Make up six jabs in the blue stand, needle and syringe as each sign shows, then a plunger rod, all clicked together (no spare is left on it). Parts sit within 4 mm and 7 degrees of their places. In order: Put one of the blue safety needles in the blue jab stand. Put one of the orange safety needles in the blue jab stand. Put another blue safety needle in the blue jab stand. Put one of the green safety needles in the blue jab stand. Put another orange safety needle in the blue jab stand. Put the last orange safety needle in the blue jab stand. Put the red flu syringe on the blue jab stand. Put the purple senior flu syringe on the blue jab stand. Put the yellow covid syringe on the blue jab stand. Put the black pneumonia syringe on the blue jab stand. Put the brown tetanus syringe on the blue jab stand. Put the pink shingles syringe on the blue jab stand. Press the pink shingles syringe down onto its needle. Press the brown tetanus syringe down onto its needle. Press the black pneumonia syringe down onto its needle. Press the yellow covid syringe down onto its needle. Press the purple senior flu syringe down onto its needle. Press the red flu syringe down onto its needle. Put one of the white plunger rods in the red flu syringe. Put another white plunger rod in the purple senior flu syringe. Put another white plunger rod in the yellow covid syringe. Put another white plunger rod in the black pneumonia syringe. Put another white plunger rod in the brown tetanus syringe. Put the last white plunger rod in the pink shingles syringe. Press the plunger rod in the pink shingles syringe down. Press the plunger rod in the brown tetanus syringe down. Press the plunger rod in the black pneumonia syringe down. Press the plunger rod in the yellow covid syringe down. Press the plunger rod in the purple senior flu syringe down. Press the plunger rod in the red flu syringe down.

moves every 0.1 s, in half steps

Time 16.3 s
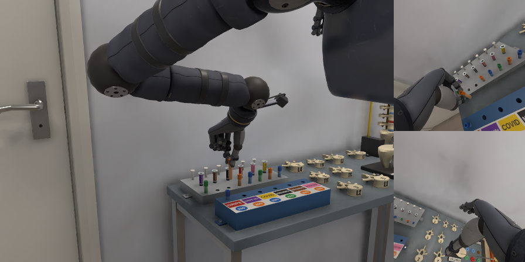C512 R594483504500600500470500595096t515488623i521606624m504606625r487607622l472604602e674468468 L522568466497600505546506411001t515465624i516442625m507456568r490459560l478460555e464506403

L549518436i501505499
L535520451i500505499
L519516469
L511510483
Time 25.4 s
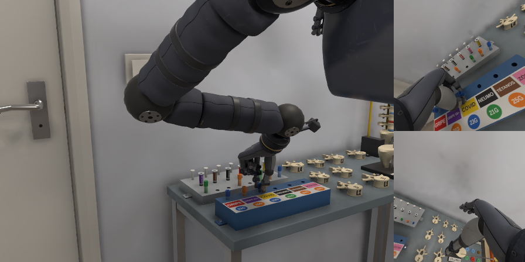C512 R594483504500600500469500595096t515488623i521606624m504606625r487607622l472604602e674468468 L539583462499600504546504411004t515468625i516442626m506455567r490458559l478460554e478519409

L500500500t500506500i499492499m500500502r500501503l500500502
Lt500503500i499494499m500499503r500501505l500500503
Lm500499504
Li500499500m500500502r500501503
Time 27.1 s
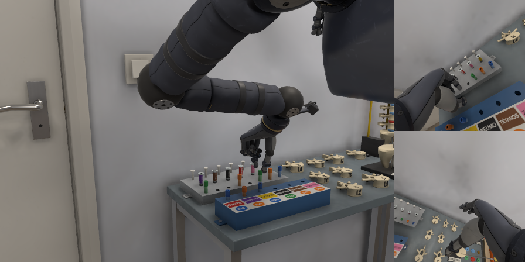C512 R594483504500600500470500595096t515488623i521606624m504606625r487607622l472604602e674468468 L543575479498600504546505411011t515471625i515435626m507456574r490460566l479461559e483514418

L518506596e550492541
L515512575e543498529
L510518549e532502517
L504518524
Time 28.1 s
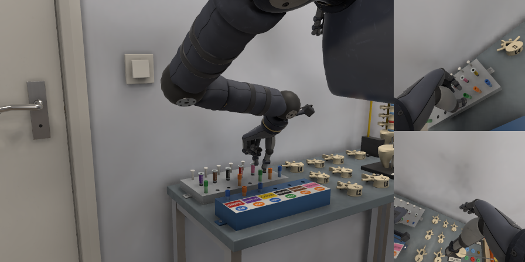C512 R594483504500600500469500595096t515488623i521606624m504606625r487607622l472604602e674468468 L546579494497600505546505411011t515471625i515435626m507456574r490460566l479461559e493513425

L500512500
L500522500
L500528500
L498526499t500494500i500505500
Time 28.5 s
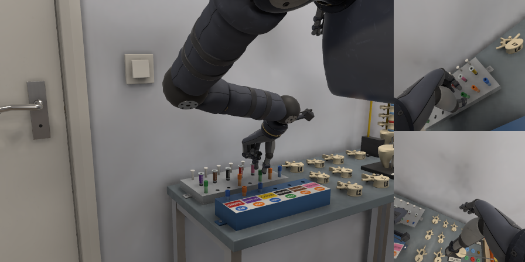C512 R594483504500600500469500595096t515488623i521606624m504606625r487607622l472604602e674468468 L546582495497600505546506411011t515471625i515435626m507456574r490460566l479461559e494515424

L501516498t500493500i500506500
L500506500i500506500
Lt500494500i501506500
Lt500494500i501506500
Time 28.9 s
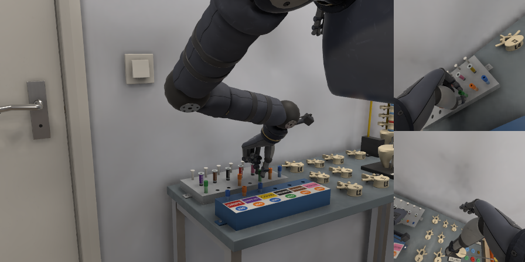C512 R594483504500600500469500595096t515488623i521606624m504606625r487607622l472604602e674468468 L546585494497600505546505411002t515465625i516440626m507456574r490460566l479461559e495516424

Lt501495498i501505498
Lt501493497i501507497m500500497r500500497l500500498
hold
Li501506498m500500497r500500497l501500497
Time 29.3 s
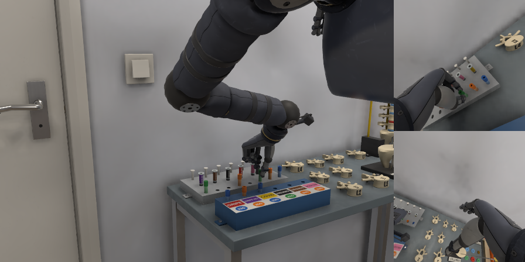C512 R594483504500600500469500595096t515488623i521606624m504606625r487607622l472604602e674468468 L546585494497600505546505411000t515464625i516442626m507456572r490460564l478461558e495516424

Lm500500497r500500497
Lm500500497l501499498
L500498500
L500486500m500500497r500499498l500499498
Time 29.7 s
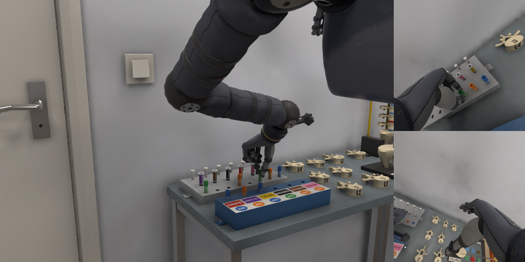C512 R594483504500600500469500595096t515488623i521606624m504606625r487607622l472604602e674468468 L546584494497600505546505411000t515464624i516442626m507456569r490460561l479460555e495516424

L501468498
L500442496e480474509
L501424487e475466510
L503432464
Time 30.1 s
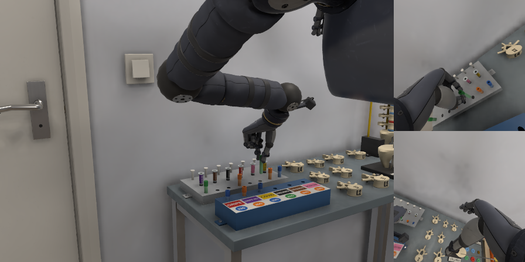C512 R594483504500600500470500595096t515488623i521606624m504606625r487607622l472604602e674468468 L546573493497600505546506411000t515464624i516442626m507456567r490459560l479459554e491512425

L510456438
L514486417500500500500
L518508407e486520477
L518520422e494520482
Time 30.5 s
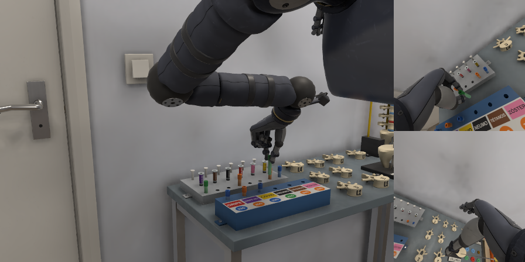C512 R594483504500600500469500595096t515488623i521606624m504606625r487607622l472604602e674468468 L549569475498600506546506411000t515464624i516442626m507456567r490459560l479459554e487513421

L515522441e500518486
L511516464
L507510481
L504504493
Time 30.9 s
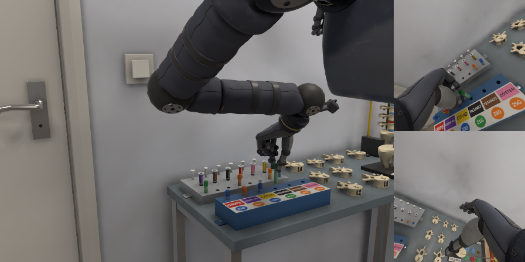C512 R594483504500600500469500595096t515488623i521606624m504606625r487607622l472604602e674468468 L551572468497600505546506411000t515464624i516442626m507456567r490459560l479459554e487516419

hold
hold
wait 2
L497512498
L492522497499500497500
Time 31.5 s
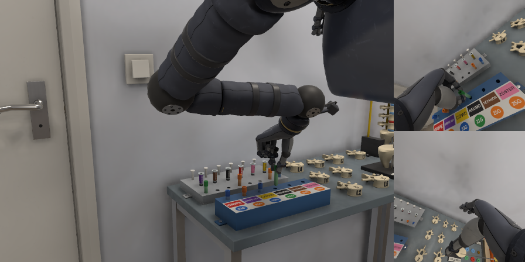C512 R594483504500600500469500595096t515488623i521606624m504606625r487607622l472604602e674468468 L551573468497600505546506411000t515464624i516442626m507456567r490459560l479459554e487517419

L495522497
L498516499501500498500
L500510500
hold
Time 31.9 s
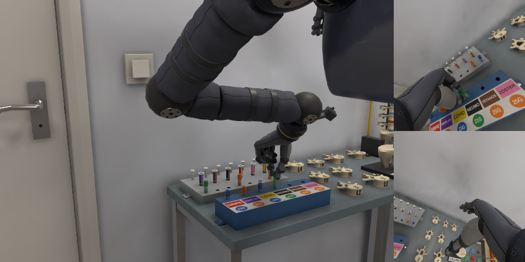C512 R594483504500600500469500595096t515488623i521606624m504606625r487607622l472604602e674468468 L550577467499600505546505411000t515464624i516442626m507456567r490459560l479459554e486518417

hold
hold
L500512500
L500524500t501496499i501504499r500499499
L501530498t500499500i500501500r500500499
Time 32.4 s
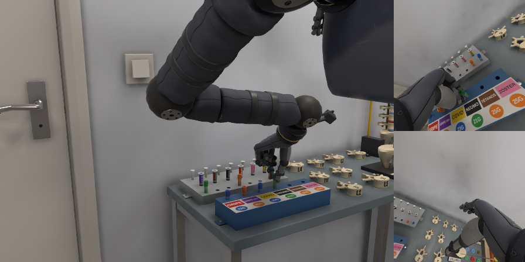C512 R594483504500600500469500595096t515488623i521606624m504606625r487607622l472604602e674468468 L550580467499600505546505411000t515464624i516442626m507456567r490459560l479459554e487519416

L500528500t500501500i500499500r500501500
L500516500t500502500i500498500r500500501
Lt500503500i500497500
Lt500504500i499496500
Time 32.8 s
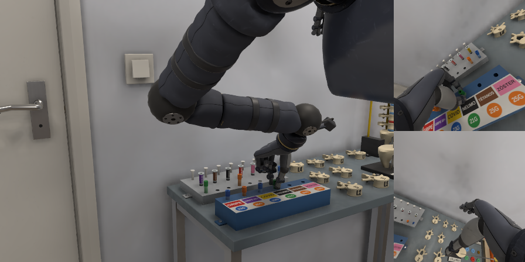C512 R594483504500600500469500595096t515488623i521606624m504606625r487607622l472604602e674468468 L550583467499600505546505411004t515466625i516440626m507456567r490459560l479459554e488521416

L500500500t500505500i499495500m500501503r500500502l500501502
Lm500501505r500502503l500502503
Lm500500505r500501505
Lm500500504r500501503l501501503
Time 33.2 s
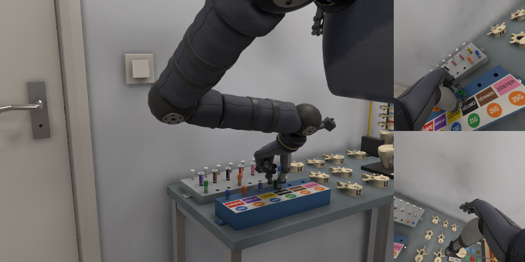C512 R594483504500600500469500595096t515488623i521606624m504606625r487607622l472604602e674468468 L550583467499600505546505411010t515471625i515435626m507457571r490460563l478461556e488521416

L500492500r500500502e497492508
L499478502m499500502r500500501
L494466506l500500501
L485458512l500500501
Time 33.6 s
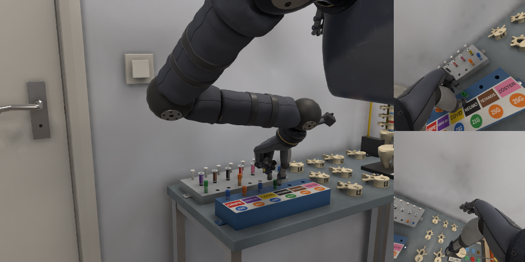C512 R594483504500600500469500595096t515488623i521606624m504606625r487607622l472604602e674468468 L550579468499600505546505411010t515471625i515434626m506457574r490460565l479461558e486519417

L470466526m500500501r500500501
L448482545499500502500e469470500
L434496558e468468499
L428502563e468472494
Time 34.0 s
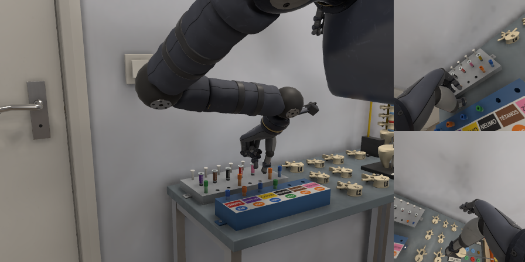C512 R594483504500600500469500595096t515488623i521606624m504606625r487607622l472604602e674468468 L540575477498600505546505411010t515471625i515434626m506457574r490460566l479461559e481513417

L438508554502500501500e478482493
L455514538
L473518521
L488516509500500500500
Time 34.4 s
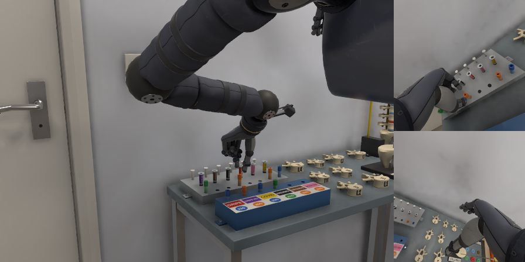C512 R594483504500600500469500595096t515488623i521606624m504606625r487607622l472604602e674468468 L530577485498600505546506411010t515471625i515434626m506457574r490460566l479461559e477511416

hold
L500504500
hold
hold
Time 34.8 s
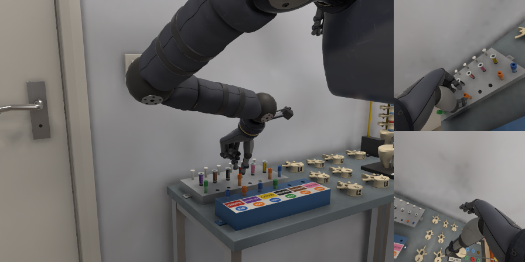C512 R594483504500600500469500595096t515488623i521606624m504606625r487607622l472604602e674468468 L529579486498600505546506411010t515471625i515434626m506457574r490460566l479461559e478511416

hold
L501510498
L500522500
L500528500
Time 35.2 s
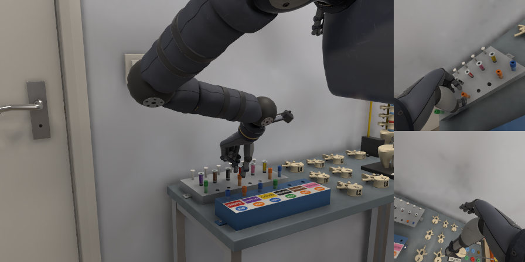C512 R594483504500600500470500595096t515488623i521606624m504606625r487607622l472604602e674468468 L529582486498600505546506411010t515471625i515434626m506457574r490460566l479461559e478512415

L500526500t500495500i500506500
L501518498t500494500i500507500
L500508500i501507500
Lt500495500i501507500
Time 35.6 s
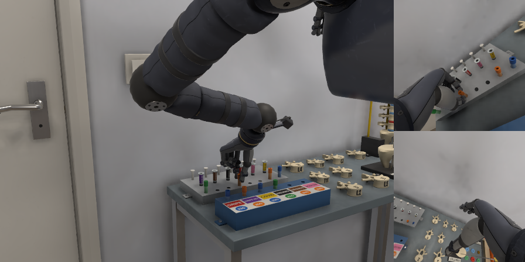C512 R594483504500600500469500595096t515488623i521606624m504606625r487607622l472604602e674468468 L529585486498600505546506411002t515466625i516441626m506457574r490460566l479461559e479514415

Lt500495500i501507500
Lt500496499i500505498m500500499r500500499
Lt501494498i501507497m500500497r500500497l500499498
Ll501500497
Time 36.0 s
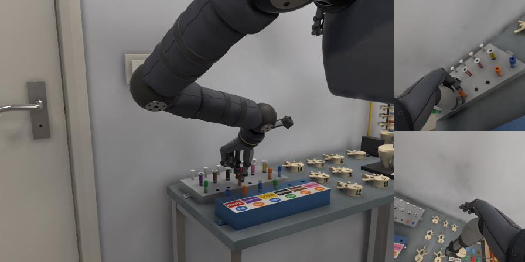C512 R594483504500600500469500595096t515488623i521606624m504606625r487607622l472604602e674468468 L529585486498600505546506411001t515466625i516443626m506457573r490460565l479461558e479514415

Li501505498m500500497r500500497l501500497
Lt501495498i501504498m500500497r500500497l501500498
Lt500496498m500500497
L500498500m500500497r500499498l500499499
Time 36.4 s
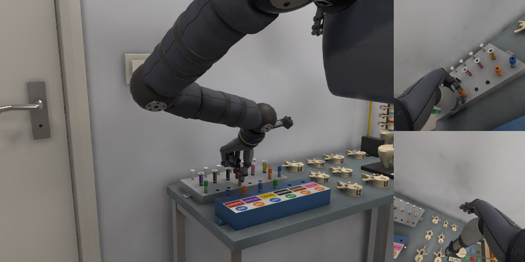C512 R594483504500600500469500595096t515488623i521606624m504606625r487607622l472604602e674468468 L529585486498600505546506411001t515466624i516443625m506456569r490460561l479461555e479514415

L500486500i500504499
L500470500e491482506
L503448499e488474509
L509432496e489472510
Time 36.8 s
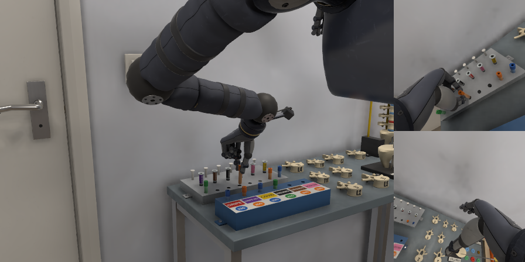C512 R594483504500600500469500595096t515488623i521606624m504606625r487607622l472604602e674468468 L530577486498600505546506411001t515465624i516442626m506456568r491459561l479460555e478511416

L531434491e503478518
L559448485
L581472480
L591490474
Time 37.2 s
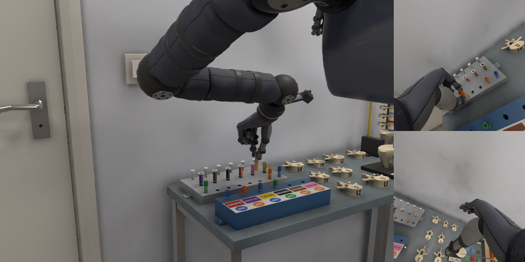C512 R594483504500600500469500595096t515488623i521606624m504606625r487607622l472604602e674468468 L543568482498600505546506411001t515465624i516442626m506456568r491459561l479460555e482509421

L593508468
L583516465e562524522
L565518467
L545516474
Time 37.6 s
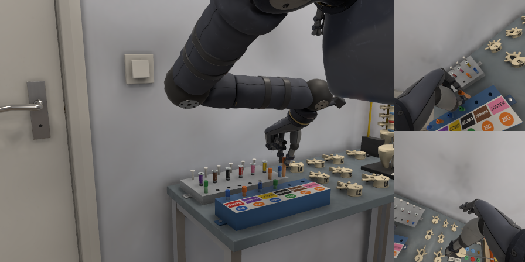C512 R594483504500600500470500595096t515488623i521606624m504606625r487607622l472604602e674468468 L558570476497600505546506411001t515465624i516442626m506456568r491459561l479460555e495515425

L528514482
L515510488
L506504494
hold
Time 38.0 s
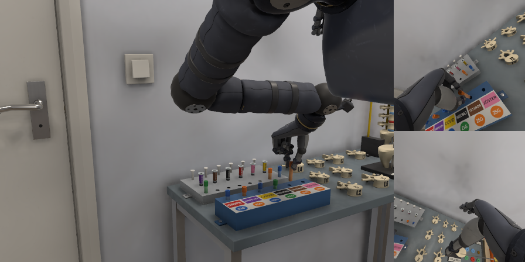C512 R594483504500600500469500595096t515488623i521606624m504606625r487607622l472604602e674468468 L562572473497600505546506411001t515465624i516442626m506456568r491459561l479460555e498517425

hold
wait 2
L496510502500500496500
L493520500500500493500
L494524499
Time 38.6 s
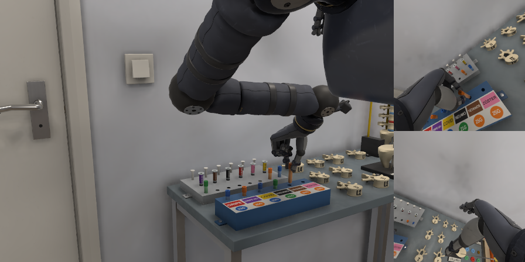C512 R594483504500600500469500595096t515488623i521606624m504606625r487607622l472604602e674468468 L562575473500600505546504411001t515465624i516442626m506456568r491459561l479460555e497518424

L497520501501500498500
hold
L500502500
hold
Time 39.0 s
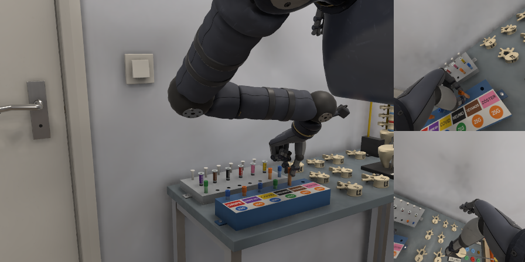C512 R594483504500600500470500595096t515488623i521606624m504606625r487607622l472604602e674468468 L562577474501600505546504411001t515465624i516442626m506456568r491459561l479460555e496519423

hold
L500512500
L500526500t501497499i500503499e504504498
L501530498t500499500i500501500
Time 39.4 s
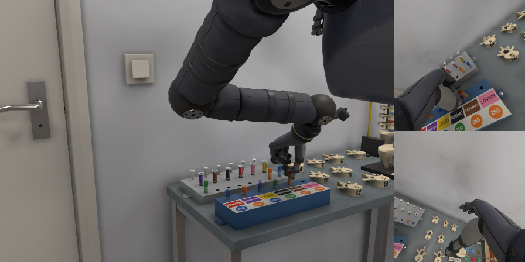C512 R594483504500600500469500595096t515488623i521606624m504606625r487607622l472604602e674468468 L562580474501600505546504411001t515466624i516442626m506456568r491459561l479460555e497520422

L500528500t500501500i500499500
L500518500t500502500i500498500
Lt500503500i500497500
Lt500504500i499495500
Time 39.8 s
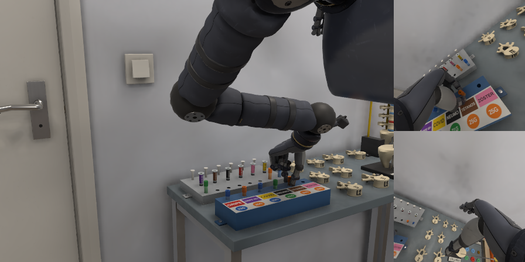C512 R594483504500600500469500595096t515488623i521606624m504606625r487607622l472604602e674468468 L562584474501600505546504411003t515467624i516441626m506456568r491459561l479460555e498521422

Li499494500m500500502r500500502l500500502
Lm500500505r500500503l500501503
Lm500500505l500501504
Lm500501503r500500502l500500502
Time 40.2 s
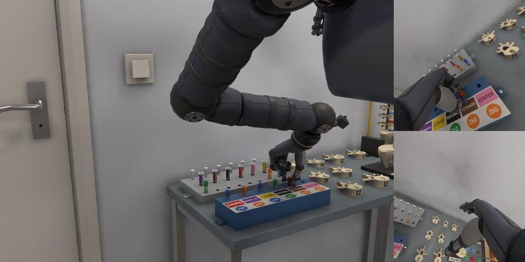C512 R594483504500600500469500595096t515488623i521606624m504606625r487607622l472604602e674468468 L562584474501600505546504411010t515471624i515435626m506457571r491460563l479461557e498521422

Lm500500502r499500502l500500502
hold
L500496500r500500502
L500484500
L499470502
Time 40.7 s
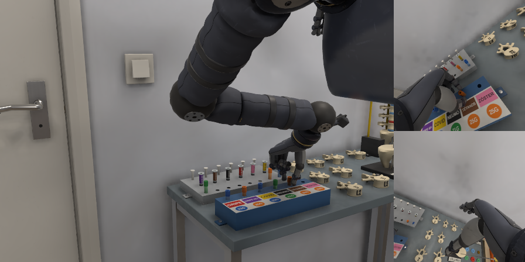C512 R594483504500600500469500595096t515488623i521606624m504606625r487607622l472604602e674468468 L562582473501600505546504411010t515471624i515435626m506457574r490460566l479461560e497521422

L496460510
L492460524
L484474552498500503500e501472522
L478490576500500504500e509470524
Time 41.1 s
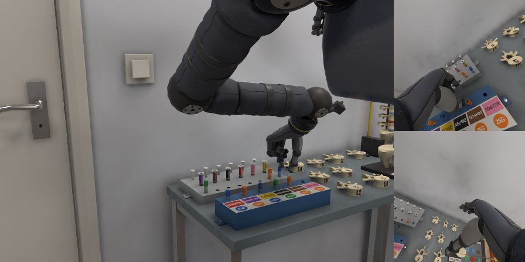C512 R594483504500600500470500595096t515488623i521606624m504606625r487607622l472604602e674468468 L560575479500600505546505411010t515471624i515435626m506457574r490460566l479461560e497516425

L475500586500500504500e514476523
L475506581e517484518
L480512563501500503500
L487518539
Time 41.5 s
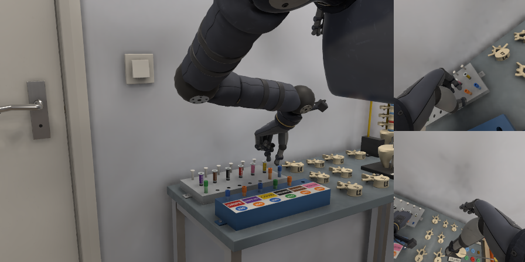C512 R594483505500600500470500595096t515488623i521606624m504606625r487607622l472604602e674468468 L555576495498600504546505411010t515471624i515435626m506457574r490460566l479461560e500513429

L494518517
L499512506
L500506500
hold
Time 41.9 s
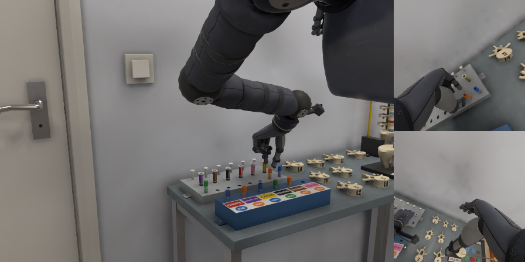C512 R594483504500600500469500595096t515488623i521606624m504606625r487607622l472604602e674468468 L554579499497600505546506411010t515471624i515435626m506457574r490460566l479461560e502513429

hold
hold
hold
L500512500
L500522500
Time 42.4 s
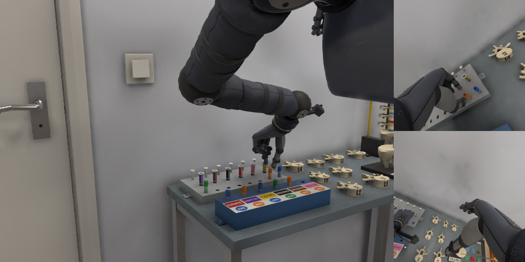C512 R594483504500600500470500595096t515488623i521606624m504606625r487607622l472604602e674468468 L554580499497600505546506411010t515471624i515435626m506457574r490460566l479461560e502514429

L501526498
L500522500t500497500i500505500
L500516500t500496500i501506500
Li501506500
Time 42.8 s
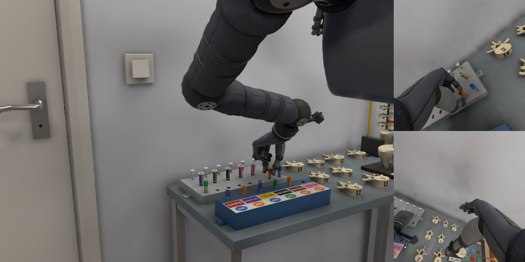C512 R594483504500600500470500595096t515488623i521606624m504606625r487607622l472604602e674468468 L554585499497600505546506411006t515469624i515438626m506457574r490460566l479461560e503516428

L500502500t500496501i501506500
Lt500497500i500506500
Lt500496500i500506500
Lt500497498i500505498r500500499
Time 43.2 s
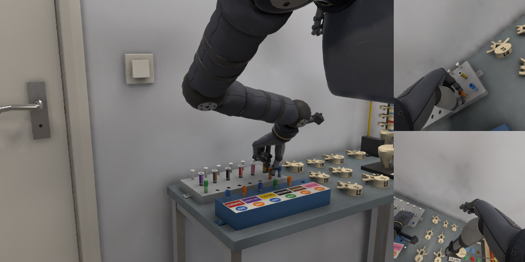C512 R594483504500600500469500595096t515488623i521606624m504606625r487607622l472604602e674468468 L554585499497600505546506411002t515466625i516442626m506457574r490460566l479461560e504516428

Lt500494498i501507497m500500497r500500497l500500498
Lt501494498i501506497l501500497
Lt501491498i501507498m500500497r500500497
Lm500500497r500500497l501499497
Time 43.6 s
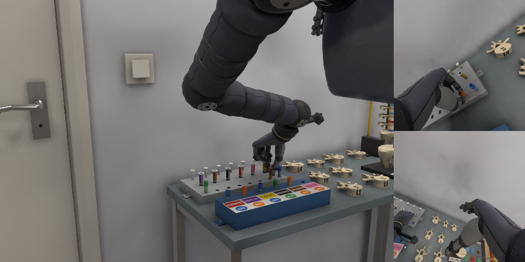C512 R594483504500600500469500595096t515488623i521606624m504606625r487607622l472604602e674468468 L554585499497600505546506411001t515467624i516444625m506456571r490460564l479461558e504516428

L498496499t501493499i501506499m500500497
L500484500r499499498
L500468500i501507498l500500499e489482507
L502442497e483472513
